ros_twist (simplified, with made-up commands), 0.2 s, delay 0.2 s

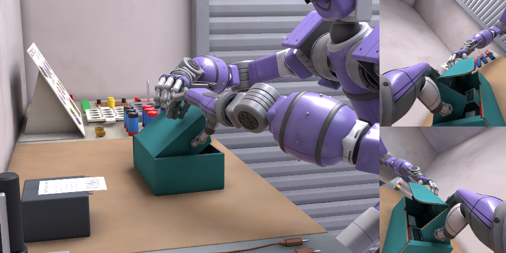R 512 -101 953, 35 60 -72, 28 67 69, 51, tips 14 13 125, 20 80 125, 4 79 125, -13 76 122. L 511 71 952, 35 -59 -73, -29 67 -69, 59, tips 15 -10 124, 21 -84 126, 4 -84 125, -12 -85 122. Base. Camera 767 1182 1197, -22 -95 -21, -97 23 -1

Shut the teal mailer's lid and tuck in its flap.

right_twist: {linear: {x: 0.002, y: -0.004, z: 0.000}, angular: {x: 0.01, y: -0.05, z: 0.01}}
right_gripper: {position: 0.051}
right_thumb: {thumb_x: 0.000, thumb_y: 0.000, thumb_z: 0.000}
right_index: {index_x: 0.000, index_y: 0.000, index_z: 0.000}
right_middle: {middle_x: 0.000, middle_y: 0.000, middle_z: 0.000}
right_ring: {ring_x: 0.000, ring_y: 0.000, ring_z: 0.000}
left_twist: {linear: {x: 0.000, y: 0.000, z: 0.000}, angular: {x: 0.01, y: -0.03, z: 0.01}}
left_gripper: {position: 0.057}
left_thumb: {thumb_x: 0.000, thumb_y: 0.000, thumb_z: 0.000}
left_index: {index_x: 0.000, index_y: 0.000, index_z: 0.000}
left_middle: {middle_x: 0.000, middle_y: 0.000, middle_z: 0.000}
left_ring: {ring_x: 0.000, ring_y: 0.000, ring_z: 0.000}
cmd_vel: {linear: {x: 0.000, y: 0.000}, angular: {z: 0.00}}
